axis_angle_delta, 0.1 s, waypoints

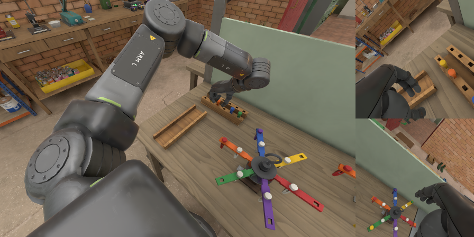R 416 -287 509, 0 0 -100, 100 0 0, 96, tips 15 -12 123, 21 106 124, 4 106 125, -13 107 122, -28 104 102. L 521 266 150, 0 0 -100, -6 -100 0, 27, tips 15 -26 125, 24 -67 125, 6 -68 126, -10 -40 66, -21 -39 60. Base. Head 45 48. Camera 59 55 589, 45 47 -75, 71 -71 -2

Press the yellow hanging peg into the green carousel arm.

right position: 0.1 0.0 0.0; rotation: 0.60 0.79 0.13 0.2
left position: 2.5 2.5 -0.4; rotation: -0.02 -0.01 -1.00 20.5; gripper: 2.7; thumb: 0.0 0.0 0.0; index: 0.0 0.0 0.0; middle: 0.0 0.0 0.0; ring: 0.0 0.1 -0.1; little: 0.0 0.0 0.0
base: 0.0 0.0 0.0
head: -1.0 -0.2
